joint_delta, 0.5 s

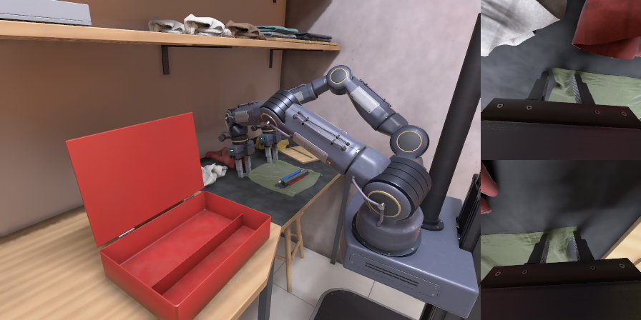R joints 1 55 7 65 -24 76 19, 563 -192 15, -21 2 -98, -8 -100 0, 40. L joints -14 72 16 45 -30 85 27, 583 9 15, -21 2 -98, -8 -100 0, 40. Torso joints 441. Base. Camera 57 845 471, 51 -77 -38, -83 -56 2

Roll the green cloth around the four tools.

R500454501541500489502501 L507454519553485489519500 B500500500
